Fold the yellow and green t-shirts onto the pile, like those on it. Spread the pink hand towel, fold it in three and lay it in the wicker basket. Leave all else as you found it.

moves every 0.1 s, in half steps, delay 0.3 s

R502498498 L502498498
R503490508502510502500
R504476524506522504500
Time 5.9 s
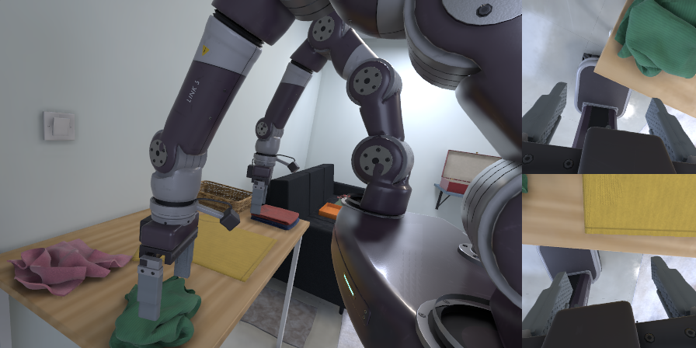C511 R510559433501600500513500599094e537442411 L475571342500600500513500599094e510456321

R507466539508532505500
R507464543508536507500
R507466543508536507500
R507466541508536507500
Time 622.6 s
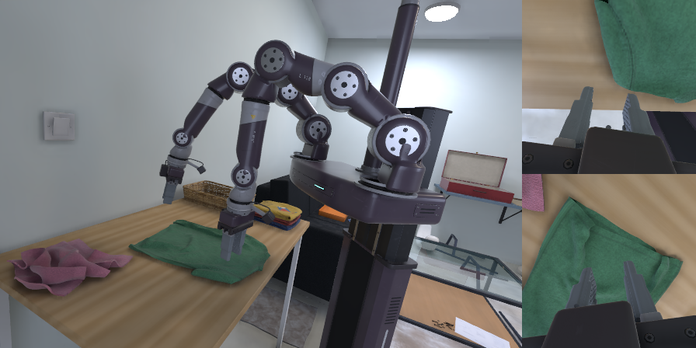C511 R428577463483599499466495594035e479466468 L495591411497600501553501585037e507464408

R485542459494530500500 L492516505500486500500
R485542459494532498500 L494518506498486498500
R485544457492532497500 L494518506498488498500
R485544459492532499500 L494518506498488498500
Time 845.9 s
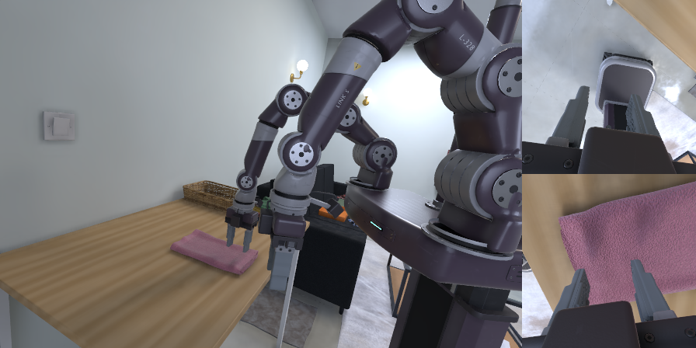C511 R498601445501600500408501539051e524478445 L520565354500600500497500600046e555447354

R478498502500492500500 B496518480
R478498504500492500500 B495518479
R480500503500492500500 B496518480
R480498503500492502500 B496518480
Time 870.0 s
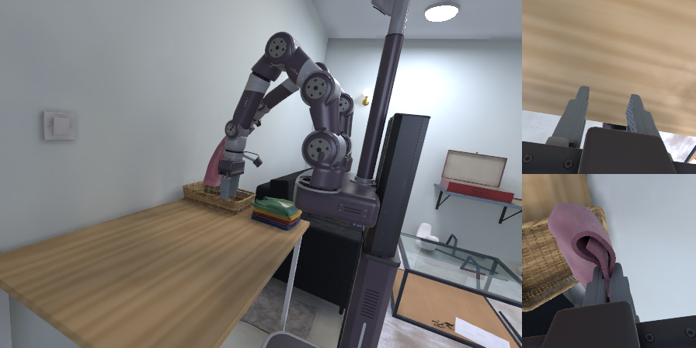C511 R465522568440576524430435530008e558441531 L483564464499600500539501592046e516445450

hold
hold
hold
R505504512
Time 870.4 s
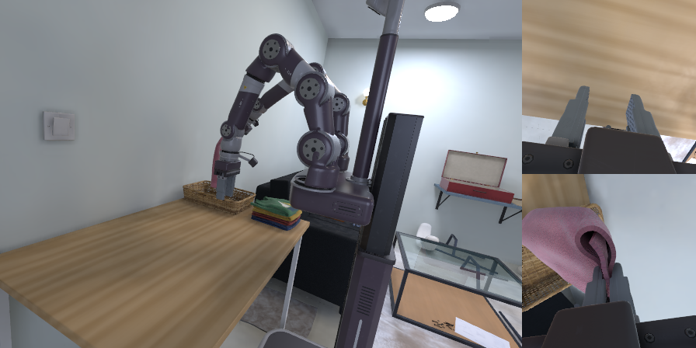C511 R463522567441577525429436530008e557441532 L479565464500600501539499592046e515445451

hold
hold
hold
hold
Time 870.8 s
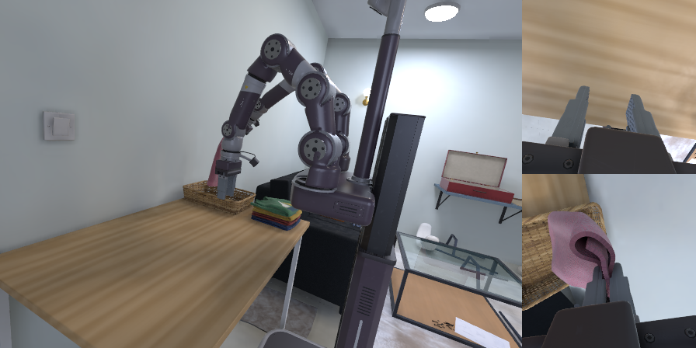C511 R463523569441577525429436530008e557441532 L480565465500600500539500592046e515445451

L506500502
hold
hold
hold
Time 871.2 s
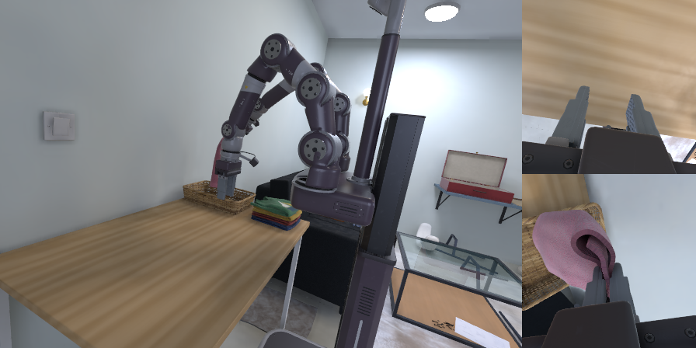C511 R463523568441577525429436530008e557441532 L480565464500600500539500592046e515445451

hold
L504502502
hold
L504500502
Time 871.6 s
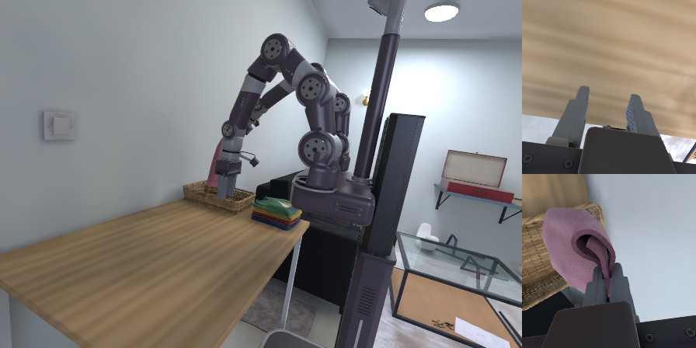C511 R463523568441577525429436530008e557441532 L480565464500600500539500592046e515445451

hold
hold
hold
hold
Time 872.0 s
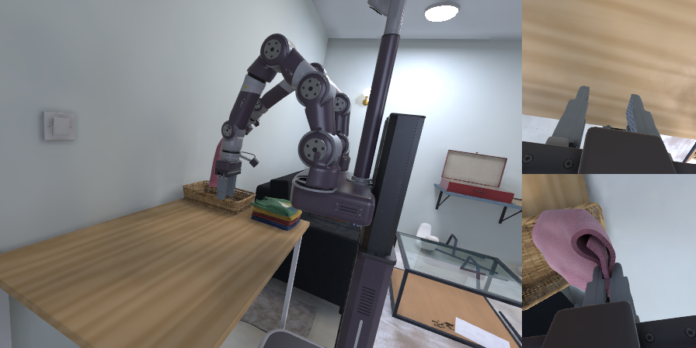C511 R463523568441577525429436530008e557441532 L480565464500600500539500592046e515445451

hold
hold
hold
hold
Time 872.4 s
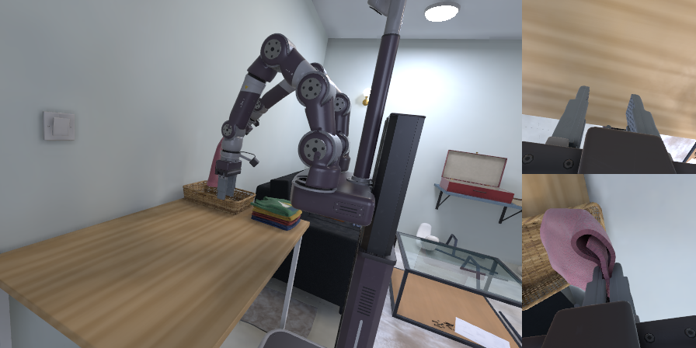C511 R463523568441577525429436530008e557441532 L480565464500600500539500592046e515445451

hold
hold
hold
hold
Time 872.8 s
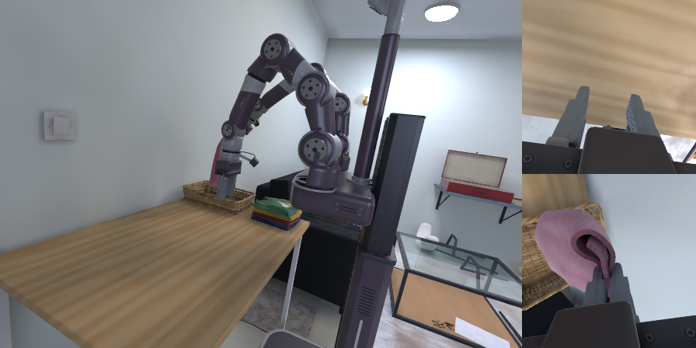C511 R463523568441577525429436530008e557441532 L480565464500600500539500592046e515445451

hold
hold
hold
hold
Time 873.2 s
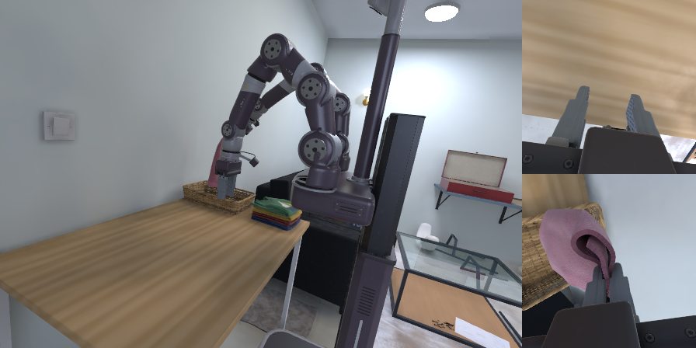C511 R463523568441577525429436530008e557441532 L480565464500600500539500592046e515445451

hold
hold
hold
hold
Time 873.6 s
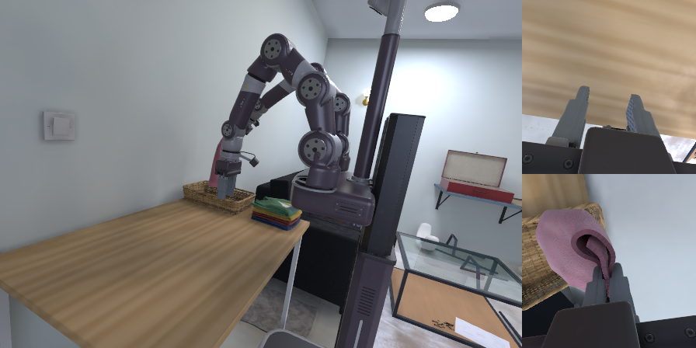C511 R463523568441577525429436530008e557441532 L480565464500600500539500592046e515445451

R498502522 L495494520502514502540
R489502535500500500500 L483486539504526502540
R485504543502500500500 L476482548506532502540
R485504543502500502500 L476482548506532502519
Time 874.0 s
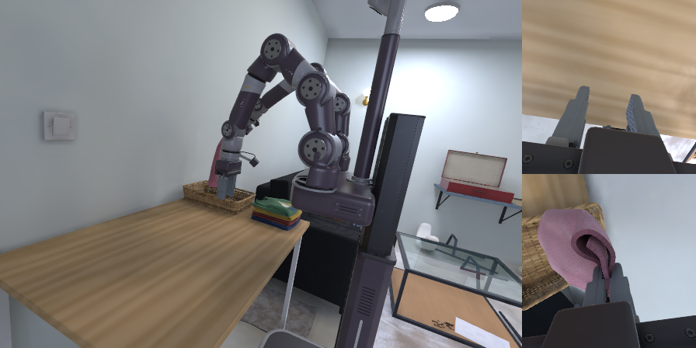C511 R463523569441577525429436530008e556441533 L479565465500600501543499591046e515445451

R483502541 L479482547506534502500
R485500539502500502500 L479482545506534502500
R485500541502500502500 L479482545506532502500
R485502539502500502500 L479482547506532502500
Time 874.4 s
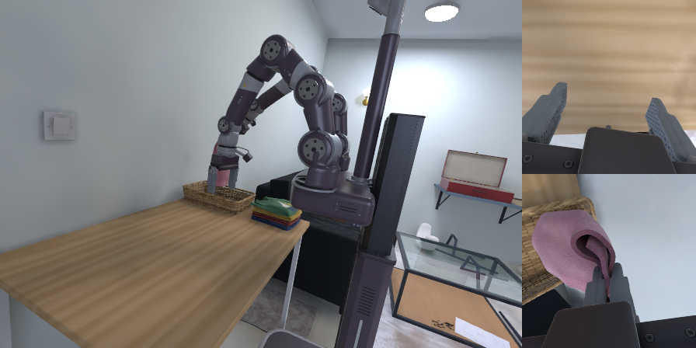C511 R458523576441576527430435529008e553443535 L474562473499600505560497580094e515445453

R483506535502500502500 L477482546506532502500
R482508533502500504500 L479484547506532502500
R480510531 L479482547508532503500
R480510529502498502500 L479482547508532503500
